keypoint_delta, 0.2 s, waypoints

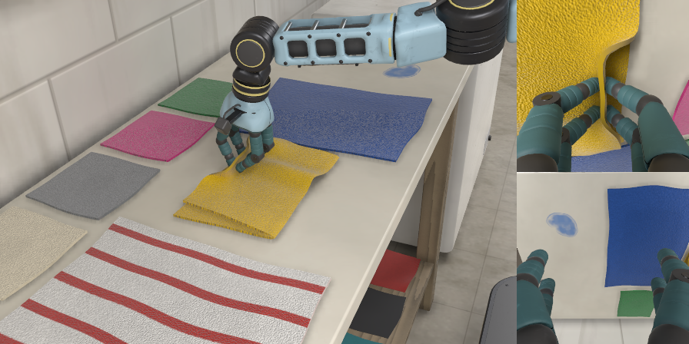R 253 256 1216, 0 100 0, -44 0 -90, 112, tips 19 -66 131, 19 66 131, -19 66 131, -19 -66 131. L -59 501 887, -18 97 14, -85 -23 48, 0, tips 19 5 132, 19 -8 130, -19 -8 131, -19 7 132. Camera 536, -3 51 86, 100 6 0

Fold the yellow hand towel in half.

R500500500 L499502500498500498498500498t500467474i500543463m500543461r500455457
